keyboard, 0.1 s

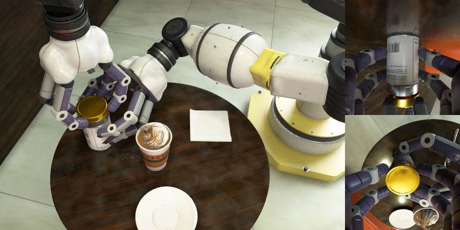R -207 608 547, 0 100 0, 77 0 64, 60, tips 30 -43 228, 29 43 227, -29 42 226, -29 -42 228. L -202 683 554, -67 41 -62, 68 0 -73, 68, tips 29 47 234, 29 -47 234, -29 -47 234, -29 47 235. Camera 1228, 0 76 65, 100 0 0

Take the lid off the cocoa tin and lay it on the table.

R> a1 r11 w2 x15 L> x15
